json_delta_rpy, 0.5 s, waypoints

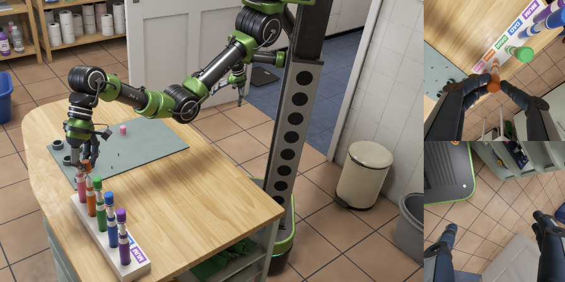R 184 -219 760, 37 0 -93, 93 0 37, 126, tips 0 -75 146, 12 74 147, -12 74 147. L 508 739 1061, -1 -4 -100, 14 99 -4, 13, tips 0 17 145, 12 -13 146, -12 -14 146. Base. Camera 103 1579 1806, 6 -80 -59, -99 -12 6

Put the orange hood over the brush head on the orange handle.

{"right": {"position": {"x": 0.2, "y": 0.1, "z": 0.1}, "index": {"index_x": 0.0, "index_y": -0.1, "index_z": 0.0}, "middle": {"middle_x": 0.0, "middle_y": -0.1, "middle_z": 0.0}}, "left": {"position": {"x": -0.3, "y": 0.3, "z": -11.7}, "grip": 0.00, "thumb": {"thumb_x": 0.0, "thumb_y": -14.8, "thumb_z": -5.9}, "index": {"index_x": 0.0, "index_y": 11.0, "index_z": -4.6}, "middle": {"middle_x": 0.0, "middle_y": 12.7, "middle_z": -5.0}}, "base": {"forward": 0.0, "left": -0.1, "turn_left": 0.0}}
